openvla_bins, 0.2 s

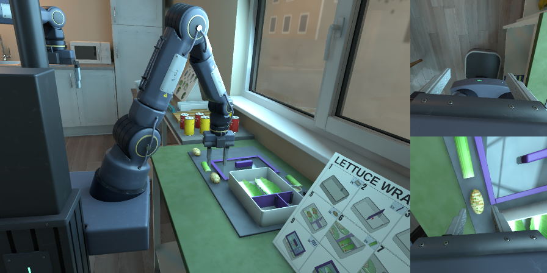R 45 98 1004, -4 93 35, 99 -1 16, 49. L -527 -190 962, -5 94 35, 98 -2 19, 110. Base. Camera 530, 5 -93 -35

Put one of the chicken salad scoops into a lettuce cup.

128 129 128 128 128 128 113 128 128 128 128 128 128 255 128 128 128
